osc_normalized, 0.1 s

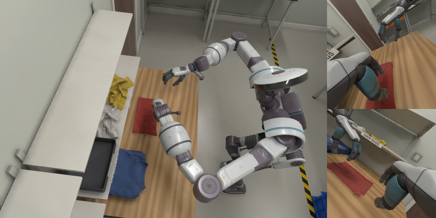R 701 -255 928, 44 10 -89, 86 22 45, 54, tips 21 21 153, 30 95 155, 5 95 154. L 754 -1 911, 3 -11 -99, -34 93 -11, 53, tips 21 -21 153, 30 -95 155, 5 -95 155. Base. Camera 713 890 2194, 1 -59 -81, -99 -10 7

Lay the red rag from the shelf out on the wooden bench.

[-0.002, -0.009, 0.012, -0.005, 0.014, 0.006, 0.09, 0.001, -0.006, 0.000, 0.000, 0.000, 0.000, 0.000, 0.006, 0.000, 0.050, -0.041, 0.003, 0.022, 0.004, -0.086, 0.09, -0.001, 0.006, 0.003, 0.000, 0.000, 0.000, 0.000, 0.000, 0.000, 0.000, 0.000, 0.000]
